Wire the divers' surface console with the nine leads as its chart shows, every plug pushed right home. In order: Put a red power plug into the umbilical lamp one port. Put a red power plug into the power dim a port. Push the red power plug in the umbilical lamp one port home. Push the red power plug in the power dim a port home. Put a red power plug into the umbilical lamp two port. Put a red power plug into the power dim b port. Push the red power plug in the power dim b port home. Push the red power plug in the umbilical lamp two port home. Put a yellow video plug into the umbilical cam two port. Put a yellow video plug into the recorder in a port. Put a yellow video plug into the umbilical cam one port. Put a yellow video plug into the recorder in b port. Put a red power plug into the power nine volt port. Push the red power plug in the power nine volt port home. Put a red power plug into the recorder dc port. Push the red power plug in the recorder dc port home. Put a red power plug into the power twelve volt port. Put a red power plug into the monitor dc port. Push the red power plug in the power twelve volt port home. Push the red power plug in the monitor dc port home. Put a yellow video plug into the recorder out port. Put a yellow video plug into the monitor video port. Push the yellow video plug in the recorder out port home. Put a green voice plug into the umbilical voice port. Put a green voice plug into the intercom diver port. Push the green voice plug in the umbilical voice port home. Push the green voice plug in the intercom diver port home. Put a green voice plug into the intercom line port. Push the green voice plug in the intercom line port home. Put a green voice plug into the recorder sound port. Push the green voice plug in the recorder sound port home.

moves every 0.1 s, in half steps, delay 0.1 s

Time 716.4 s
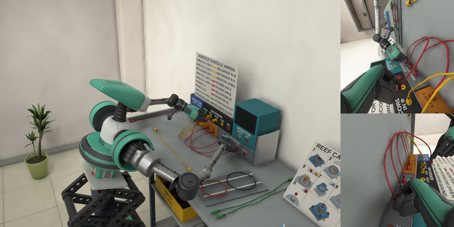C526 R587727606566566535453500588001t513536624i516560627m507545562r490543556l478542551e519709504 L551700644580550532463500593001t509465624i516443626m506455563r490457556l478458551e441699700

hold
R498500501500500500500
hold
hold
R502498499
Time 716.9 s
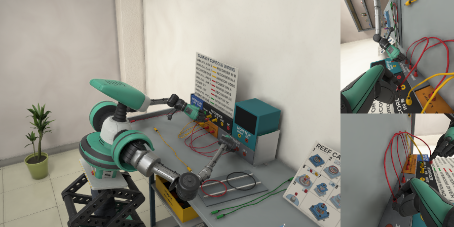C526 R587727606566565536453500588001t513536624i516560627m507545562r490543556l478542551e519709504 L551700644580550532463500593001t509465624i516443626m506455563r490457556l478458551e441699700

R505498503
R508498506
R508500506
R507500504
R507498502
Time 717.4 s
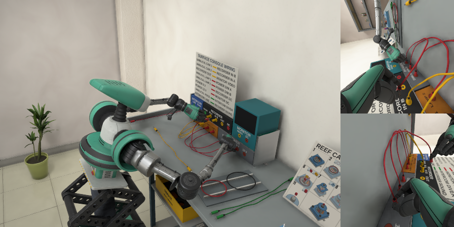C526 R589727607566566536452500588001t514536624i516559627m507545562r490543556l478542551e520710506 L550700644580550532463500593001t509465624i516443626m506455563r490457556l478458551e441699700

R507498502t502512496i502487496
R509500502t502514495i502486495
R509500502t502516494i502484494
R509500502500502500500t501518493i502482493
Rt501519493i502480493
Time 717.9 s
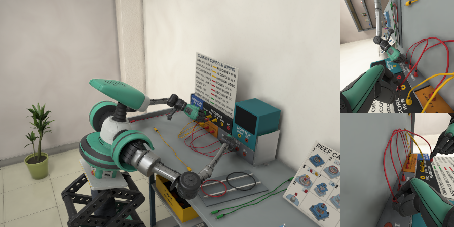C526 R589727607566566536453500588000t515537624i516559626m507545562r490543556l478542551e520710506 L550700644580550532463500593001t509465624i516443626m506455563r490457556l478458551e441699700

R507500502t501520492i503479492
hold
hold
R506500500t501515495i503484494
R504500501t500505499i501494499
